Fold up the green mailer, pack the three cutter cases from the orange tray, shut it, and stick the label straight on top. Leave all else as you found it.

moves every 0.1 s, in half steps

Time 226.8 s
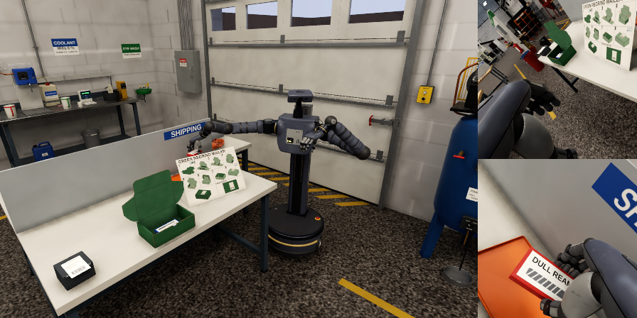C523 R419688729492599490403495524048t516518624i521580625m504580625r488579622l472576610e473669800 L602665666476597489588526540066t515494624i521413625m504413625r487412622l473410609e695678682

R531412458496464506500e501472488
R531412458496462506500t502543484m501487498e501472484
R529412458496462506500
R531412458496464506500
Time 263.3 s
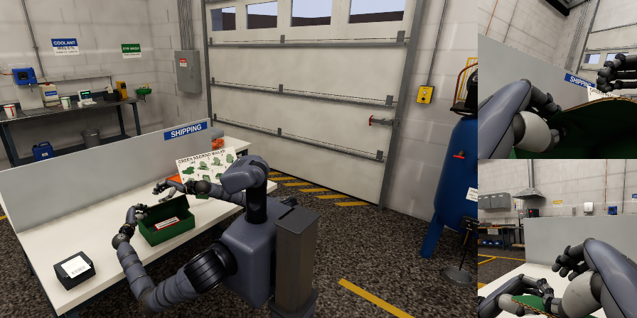C523 R402681555422555472440444557035t517524624i521574625m504574625r487574622l472577609e522705578 L386700557555525580557559443003t512462624i520446623m504443623r488439621l472439610e419729447

R518558507520508499500t500494500e528532496 Lt504478491
R512560525514510495500t497493500e526520500 Lt505478492r500501500
R506558538507508488500t494491501 Ll502504499
R499554540499508482500t492490501 Lt506479492
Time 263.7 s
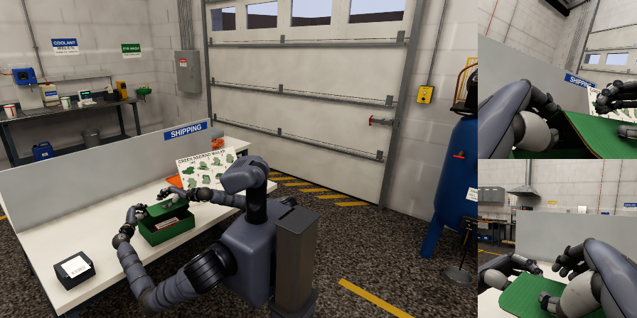C523 R404692560423561481440443556035t522524623i521574625m504574625r487574622l472577609e527710578 L386700557554525580557559443002t511461624i520445623m504443623r488440621l472440610e419729447

R498536530499506486500t489490501 Lm500503499r500501500
Rt488491501 Lt507479492i500507498l501502499
R502510506t493497500l500498500 Lt506485495i500504499m500502500
Rt498509499i500497500m500498499r500498499l500494500 Lt506486495l500501500
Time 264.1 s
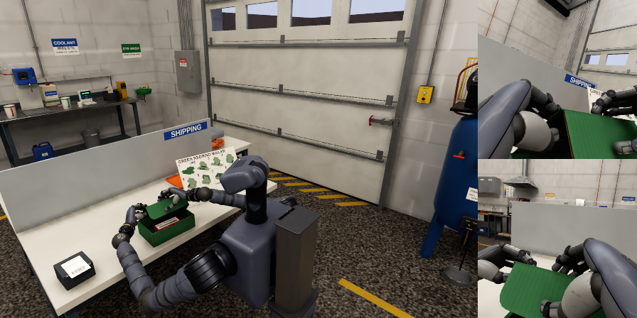C523 R404695562425564482439445558044t516516625i521574625m504575625r487575622l472576609e527709578 L385699557554524580558559443002t512461624i520444624m504443623r488441621l472442609e419729447

Rt500518497i500493499m500495499r500497499
R502510504502502500500t501526494i500488498m500493498l501499500 L502500498502500502500t506485495i500504499
R508524503514506505500t501523494m500493498l501499500 L508506493507502510500
R516538499525512512500i499488498m500492499 L515514487515504521500l501502499
